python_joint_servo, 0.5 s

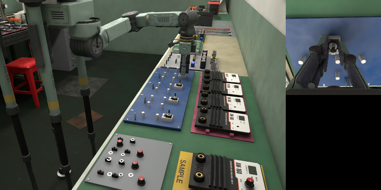R joints -80 97 80 112 80 97 149, 640 180 848, 0 0 -100, -3 -100 0, 18. Torso joints 578. Base. Camera 735 -927 1264, -24 86 -45, 96 26 0
arm.servo_j([-1.394, 1.687, 1.392, 1.949, 1.394, 1.695, 2.597])
arm.gripper.move(0.018)
torso.move(0.578)
base.move(0.000, 0.000, 0.000)

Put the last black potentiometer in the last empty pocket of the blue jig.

arm.servo_j([-1.394, 1.691, 1.387, 1.948, 1.388, 1.698, 2.597])
arm.gripper.move(0.013)
